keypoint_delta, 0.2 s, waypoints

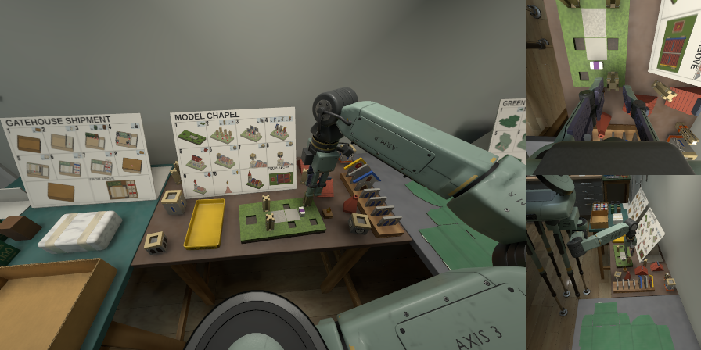R 151 392 374, -1 100 1, -14 -1 99, 31. Base. Head -5 43. Camera 1345, 0 68 73, 100 0 0

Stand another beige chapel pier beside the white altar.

R502485527496499492504499509 B500500500
